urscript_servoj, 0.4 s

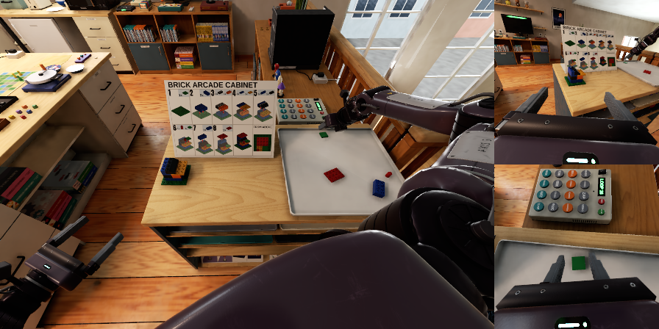R joints 94 85 -120 68 -31 5 -80, 511 -688 58, 53 -19 -83, -34 -94 0, 46. L joints 66 86 -113 117 21 23 -118, 461 198 130, 60 -78 -19, -79 -61 0, 110. Torso joints 770. Base. Head -31 51. Camera 120 -41 615, 54 -32 -78, -51 -86 0
servoj([1.6479, 1.4756, -2.0971, 1.1870, -0.5497, 0.0884, -1.3965]) # right
rq_move(147) # right
servoj([1.1496, 1.5044, -1.9753, 2.0399, 0.3724, 0.3952, -2.0654]) # left
rq_move(0) # left
set_torso([0.770])
set_base([0.000, 0.000, 0.0000])
set_head([-0.5338, 0.8919])

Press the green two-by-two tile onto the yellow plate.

servoj([1.6240, 1.4642, -2.1051, 1.1694, -0.5124, 0.0927, -1.3734]) # right
set_base([0.000, 0.000, 0.0001])
set_head([-0.5325, 0.8919])
